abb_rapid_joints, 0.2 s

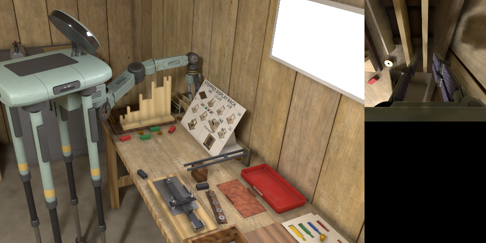R joints -22 105 96 47 66 94 -102, 892 -61 99, -4 -15 -99, 97 -24 0, 36. Torso joints 610. Base. Camera -643 -1435 1051, 63 61 -48, 70 -71 4
MoveAbsJ [-21.8,104.6,95.8,46.8,66.4,94.0,-101.9], vmax, fine, tool0;
g_MoveTo 36.0;
Set_torso [610.0];
Set_base [0.0,0.0,0.0];

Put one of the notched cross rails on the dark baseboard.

MoveAbsJ [-22.9,103.5,96.3,42.8,67.1,94.7,-96.8], vmax, fine, tool0;
Set_base [0.0,0.1,0.0];
